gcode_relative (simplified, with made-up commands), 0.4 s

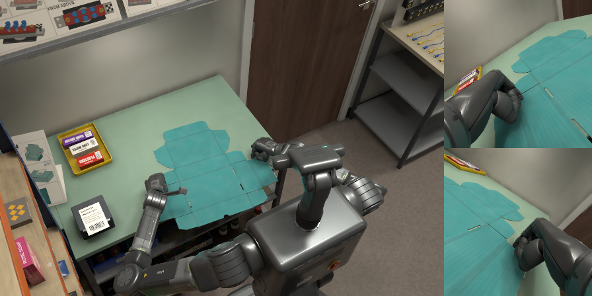R 514 -190 871, 29 28 -92, 92 19 35, 0, tips 21 44 80, 17 48 125, 6 44 74, -10 40 66, -22 38 60. L 542 199 875, 21 -26 -94, -94 20 -26, 0, tips 21 -44 80, 17 -48 124, 6 -43 74, -10 -40 66, -22 -39 60. Base. Camera -407 494 2360, 54 -31 -78, -48 -88 2

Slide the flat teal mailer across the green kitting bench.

T1 G91 G1 X0.3 Y0.3 Z-0.1
T2 G91 G1 X-5.0 Y0.0 Z-0.1
T2 M100 (index) 0.0 1.9 0.0
